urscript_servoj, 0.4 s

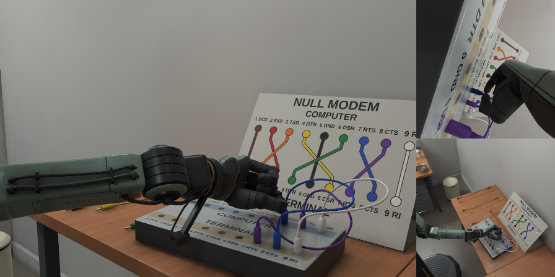R joints 83 8 85 52 -26 -131, 222 -665 85, -16 -94 -31, 98 -18 3, 0, tips 22 45 129, 25 68 131, 8 52 86, -13 48 80. Torso joints 694. Base. Camera -465 -399 326, 97 -17 -17, -17 -99 0
servoj([1.4410, 0.1412, 1.4804, 0.9031, -0.4581, -2.2843])
rq_move(255)
set_thumb([0.022, 0.045, 0.129])
set_index([0.025, 0.068, 0.131])
set_middle([0.008, 0.052, 0.086])
set_ring([-0.013, 0.048, 0.080])
set_torso([0.694])
set_base([0.000, 0.000, 0.0000])

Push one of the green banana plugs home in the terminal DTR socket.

servoj([1.4082, 0.0677, 1.6725, 0.6737, -0.5281, -2.0119])
set_middle([0.008, 0.052, 0.090])
